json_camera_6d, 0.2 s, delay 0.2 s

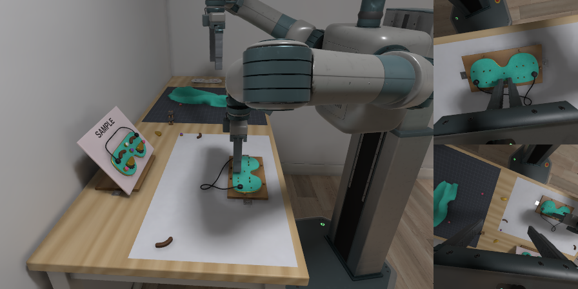R -4 -302 1047, 0 89 46, 15 46 -88, 128. L 64 68 895, 1 89 47, -6 46 -88, 13. Base. Camera 516, 0 -88 -47
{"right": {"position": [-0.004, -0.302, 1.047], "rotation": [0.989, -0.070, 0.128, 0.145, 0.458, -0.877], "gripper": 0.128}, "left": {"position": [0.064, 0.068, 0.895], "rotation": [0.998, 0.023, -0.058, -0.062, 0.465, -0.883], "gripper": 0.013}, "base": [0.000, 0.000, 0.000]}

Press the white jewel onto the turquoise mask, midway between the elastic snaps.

{"right": {"position": [-0.004, -0.302, 1.047], "rotation": [0.989, -0.069, 0.128, 0.145, 0.458, -0.877], "gripper": 0.128}, "left": {"position": [0.064, 0.077, 0.900], "rotation": [0.998, 0.025, -0.058, -0.062, 0.465, -0.883], "gripper": 0.000}, "base": [0.000, 0.000, 0.000]}
